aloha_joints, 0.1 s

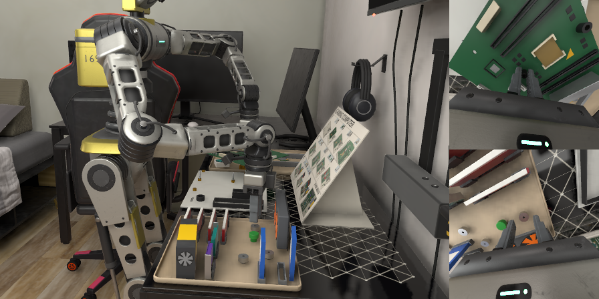R joints 23 43 -36 96 47 -91 -139, 411 -283 810, 0 0 -100, 19 98 0, 37. L joints 89 45 -123 109 -104 59 60, 380 202 852, 0 0 -100, 15 99 0, 12. Torso joints 477. Base. Camera 392 -1267 1228, -6 97 -25, 100 7 2
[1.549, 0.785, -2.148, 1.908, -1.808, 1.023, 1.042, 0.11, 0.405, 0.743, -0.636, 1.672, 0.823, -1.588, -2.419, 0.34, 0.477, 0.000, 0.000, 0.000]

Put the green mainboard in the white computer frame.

[1.501, 0.679, -2.090, 1.952, -1.858, 1.076, 1.482, 0.00, 0.405, 0.745, -0.635, 1.673, 0.824, -1.588, -2.418, 0.34, 0.477, 0.000, 0.000, 0.000]
